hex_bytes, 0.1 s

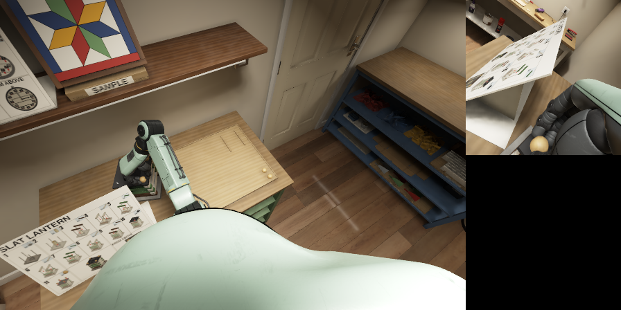R -386 746 375, 0 100 0, -90 0 -43, 16, tips 20 39 148, 31 74 150, 8 75 150, -13 49 78. Base. Camera 936, 0 83 55, 100 0 0

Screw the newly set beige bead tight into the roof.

80A7FF7FF8087FCA10FE780280C8017FF7F17F38008008008008017F2800800800
